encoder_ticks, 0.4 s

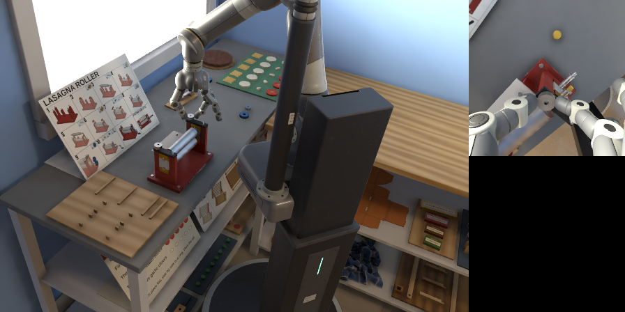R joints -9 11 26 122 -20 56 122, 415 237 1030, 0 2 -100, -15 -99 -2, 22, tips 0 -24 176, 30 95 176, 0 21 179, -30 95 176. Torso joints 777. Base. Camera -822 657 1870, 71 -35 -62, -38 -92 8
1947,2168,2348,3436,1817,2685,3435,22,0,-24,176,30,95,176,0,21,179,-30,95,176,777,0,0,2048

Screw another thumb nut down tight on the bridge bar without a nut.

2000,2181,2403,3423,1800,2707,2925,28,0,-27,176,30,94,176,0,24,178,-30,94,176,777,0,0,2048
